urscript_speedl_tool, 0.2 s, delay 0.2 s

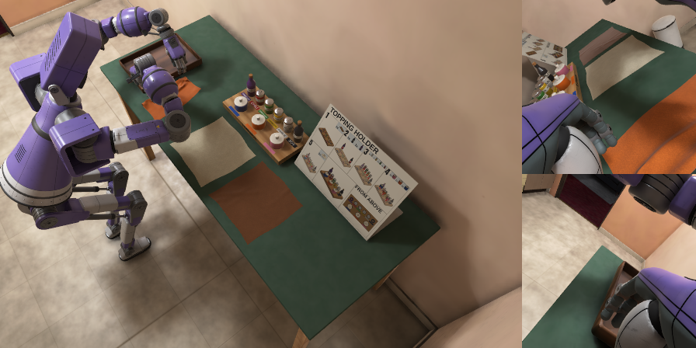R -529 1264 1225, 0 100 2, -61 -2 79, 42, tips 15 19 124, 24 75 125, 6 75 126, -10 40 66. L -387 1264 1334, 1 100 -1, -61 1 79, 41, tips 15 -19 124, 24 -75 126, 6 -75 125, -10 -40 66. Base. Camera 1367, -1 85 52, 100 1 0

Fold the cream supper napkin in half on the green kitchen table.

speedl(in_tool([0.000, 0.000, 0.000, 0.00, 0.00, 0.00]), a=5) # right
rq_move(144) # right
set_thumb([0.000, 0.000, 0.000]) # right
set_index([0.000, 0.000, 0.000]) # right
set_middle([0.000, 0.000, 0.000]) # right
set_ring([0.000, 0.000, 0.000]) # right
speedl(in_tool([0.000, 0.000, 0.000, 0.00, 0.00, 0.00]), a=5) # left
rq_move(146) # left
set_thumb([0.000, 0.000, 0.000]) # left
set_index([0.000, 0.000, 0.000]) # left
set_middle([0.000, 0.000, 0.000]) # left
set_ring([0.000, 0.000, 0.000]) # left
set_base([0.000, -0.069, 0.00])
